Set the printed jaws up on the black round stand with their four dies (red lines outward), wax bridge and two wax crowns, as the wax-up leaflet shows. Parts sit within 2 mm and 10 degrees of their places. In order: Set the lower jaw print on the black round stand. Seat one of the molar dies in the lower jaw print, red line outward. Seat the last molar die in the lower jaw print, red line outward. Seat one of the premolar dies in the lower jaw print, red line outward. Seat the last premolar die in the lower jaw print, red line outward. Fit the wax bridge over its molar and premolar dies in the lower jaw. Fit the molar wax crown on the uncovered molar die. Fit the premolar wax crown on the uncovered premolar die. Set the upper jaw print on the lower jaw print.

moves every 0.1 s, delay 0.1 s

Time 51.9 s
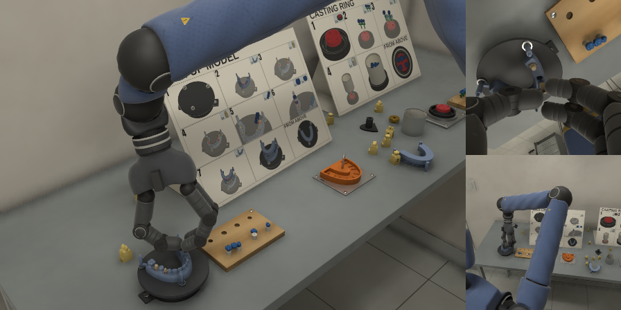C533 R478645405523593472597477506000t500488659i515511660m485509659e565524440

R499499497501498500500
R499500497501495500500
R499502497
R500504499
R501506499
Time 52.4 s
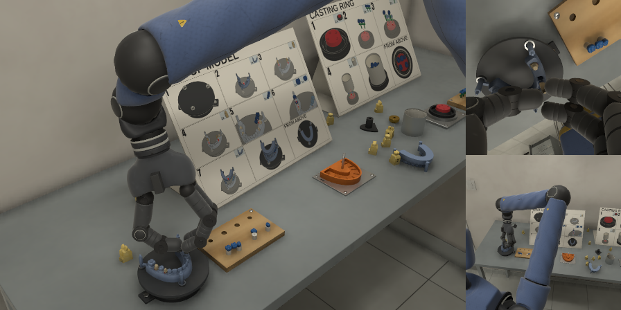C533 R477646404524594474597478510000t500488659i515511660m485509659e564523438

R500506499
R500506498
R500505499
R500503499
hold
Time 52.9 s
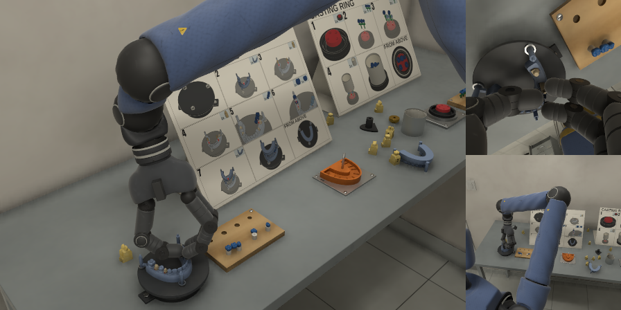C533 R478649404524594474597478510000t500488659i515511660m485509659e563525440

hold
hold
Rt500501500i500499500
Rt500501500i500499500
Rt500498500i500502500m500502500
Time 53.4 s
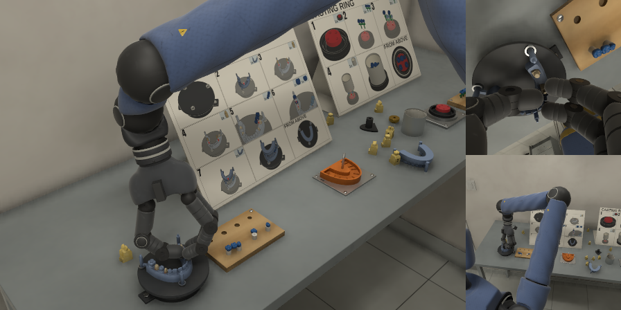C533 R478649405524594474597478510000t500488659i515511660m485509659e563526440

Rt500497500i500503500m500503500
Rt500497500m500504500
Rt500498500i500502500
Rm500502501
hold
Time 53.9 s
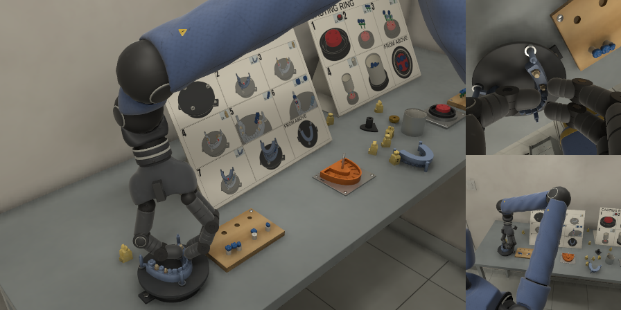C533 R478649405524594474597478510006t500485659i515514661m485513660e563526440

hold
R499498499m500501500
R499496499
R500494498
R500490498501497500500
R501486499501492500500
R503486500502485501500
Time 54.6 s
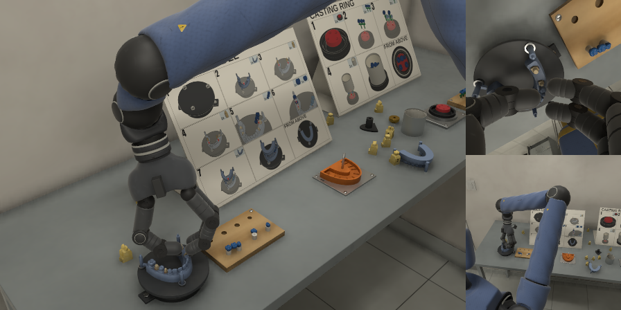C533 R478647405525594475597478513006t500485659i515514661m485514660e563524438

R507489502503478501500
R510492504504474502500e493470464
R511494505504473502500
R512495506503473503500
R513497506503473503500
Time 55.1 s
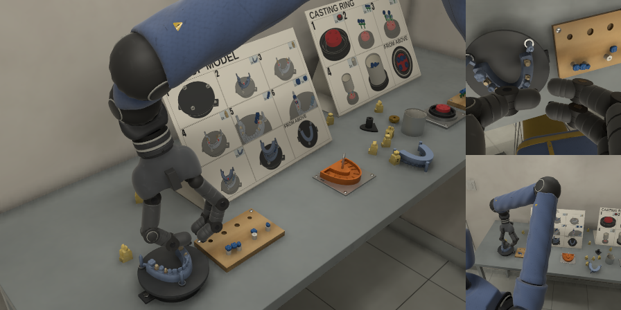C533 R482642407529595492584479550006t500485659i515514661m485514660e561510423

R513498507503473504500
R514498506502473504500
R514498506502473504500
R513499506501473504500
R513500506501474504500e518487492
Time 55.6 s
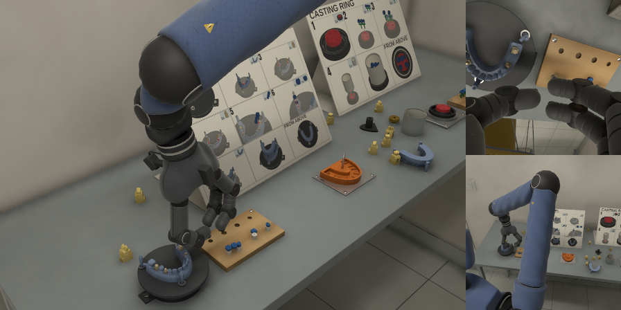C533 R489642412522597508551481584006t500485659i515514661m485514660e567500414

R513501506501473504500e521488494
R513503506500473504500e522491499
R513505505500473504500
R512507505499473504500
R510509504499473504500
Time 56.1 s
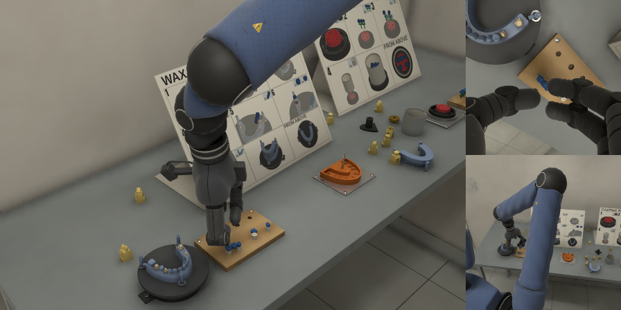C533 R495644416511598516512483598006t500485659i515514661m485514660e578495412

R507511504498474504500
R505513502498473504500e517504515
R503513501498476504500e514505514
R502511499498482503500
R500507498499489502500
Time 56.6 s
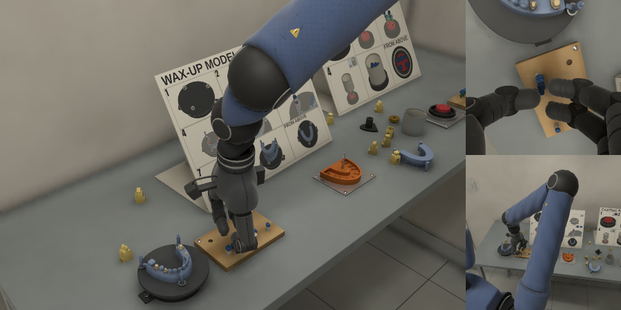C533 R499651418496599514463486592006t500485659i515514661m485514660e587495418

R500503499500495501500
hold
hold
R499503499500500500500t500497500i500502500m500502500
R499507499500499500500
R499509500m500502500
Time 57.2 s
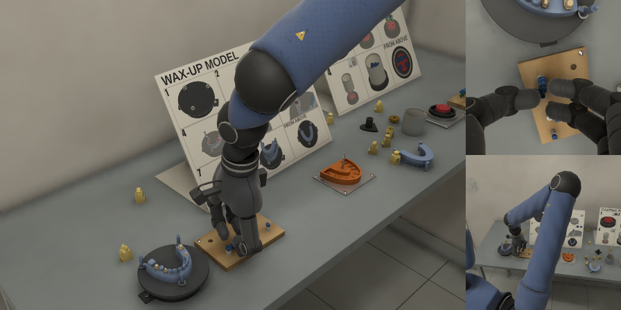C533 R499652418494599513457486589006t500485659i515514661m485514660e588497420

R499507499
hold
R500501498
R500499499
hold
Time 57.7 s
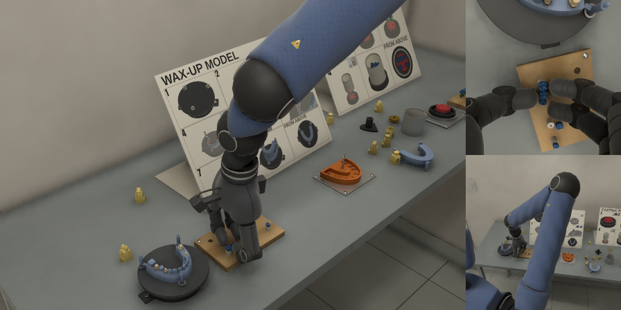C533 R498656418494599513456486589011t500482659i515516661m485516660e586498422

Rt500505500i500495500m500496500
Rt500506500i500494500m500495500
Rm500495500
Rt500504500i500494499m500495500
Rt500500499i500498499m500499499
Rt500501498i500498498m500498498
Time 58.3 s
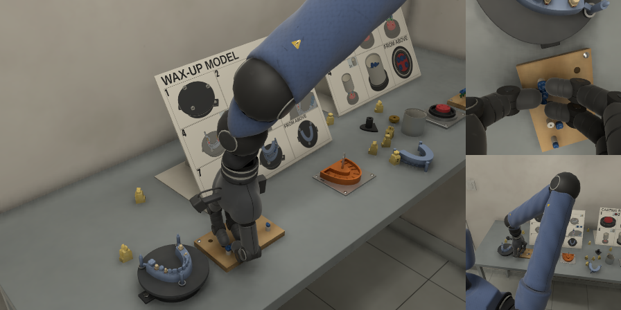C533 R498656418494599513456486589003t500487660i515511661m485512661e587498422

hold
Rm500499499
hold
hold
R499495499
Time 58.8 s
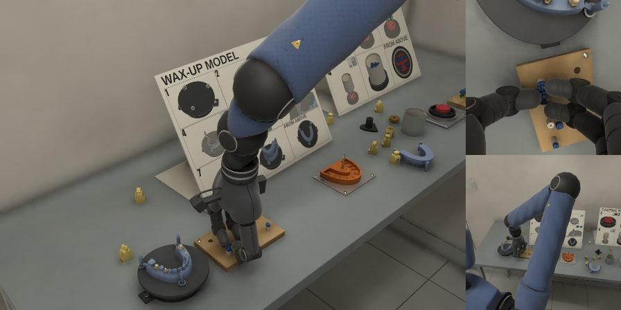C533 R498656418494599513456486589003t500486659i515511660m485512660e587498422

R499491499500502500500
R499487498500510500500
R498485498500518500500e501495493
R496483498500523500500e498495492
R493483496500525500500e495497493
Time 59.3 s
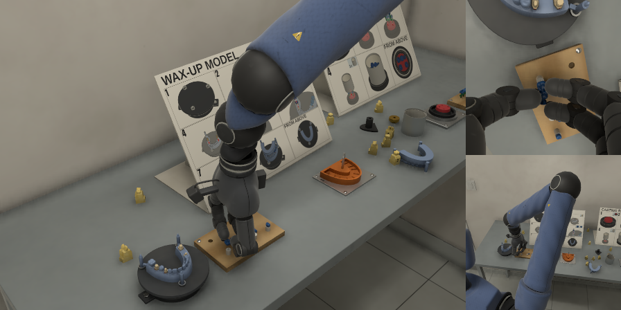C533 R498652418495599513469486594003t500486659i515511660m485512660e588497420

R490486495500527500500e490500496
R488489494500527500500
R486493493500526500500
R484496492500526499500
R483498492500526499500
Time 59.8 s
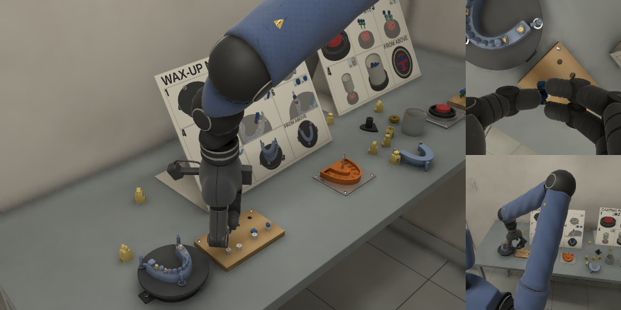C533 R493645416501599514515486598003t500486659i515511660m485512660e584496418

R482498492500526500500e479508500
R484499493501526500500
R484499492501526500500
R483499492500526500500
R483500493500526500500
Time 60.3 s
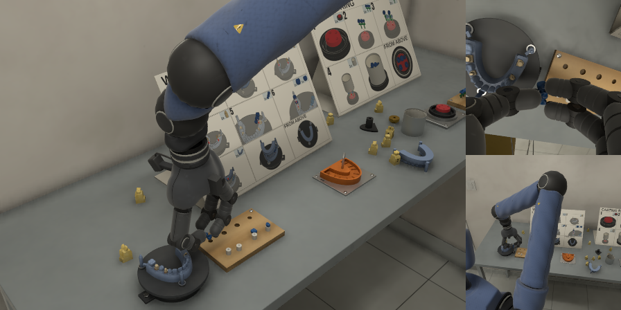C533 R485645412507599512558486580003t500486659i515511660m485512660e573500418

R484501493500526500500
R485502492501525500500
R489504494501523500500e486512507
R492505496500519500500e491511508
R496503498500511500500
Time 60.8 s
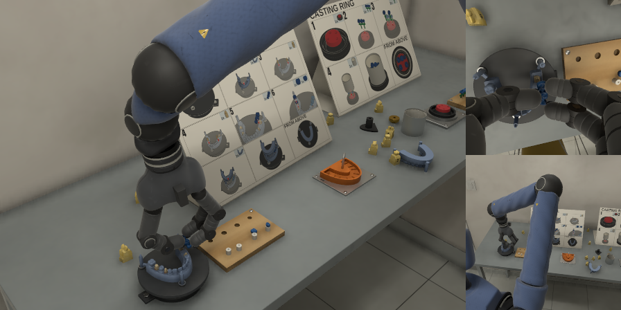C533 R477646409512599507588486546003t500486659i515511660m485512660e565507421

R499501499500504500500
hold
hold
R500499498501500501500
R500500498502500502500
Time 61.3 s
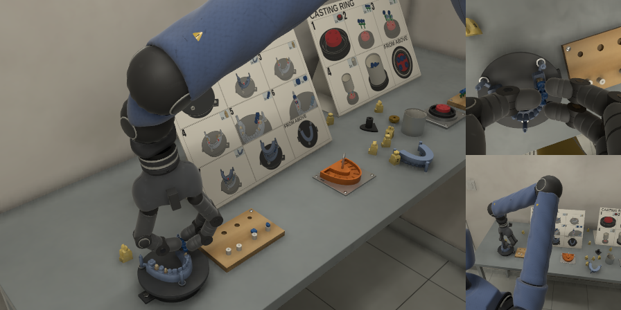C533 R477647409512599506592486537003t500486659i515511660m485512660e564508422

R500502498
R500504499
R499505499
R499504499500501500500
R500502499
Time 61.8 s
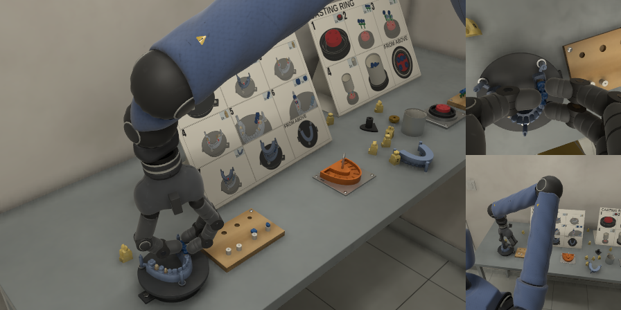C533 R477649408511599507592487537003t500486659i515511660m485512660e564509423

hold
hold
hold
Ri500499500
Rt500501500
